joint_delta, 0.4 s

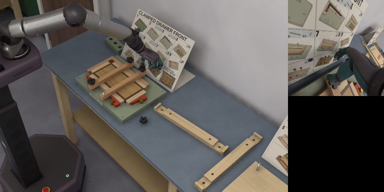R joints 51 68 34 74 87 -32 -97, 618 -362 95, 0 1 -100, 63 -77 0, 64, tips 21 2 124, 24 82 125, 7 82 125, -10 40 66, -21 39 60. Torso joints 829. Base. Camera -450 -1491 1440, 47 52 -71, 74 -67 0

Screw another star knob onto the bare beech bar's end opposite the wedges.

R535469481563454532548486t494514499i500500500m500501500r500500500l500500500 B500500499
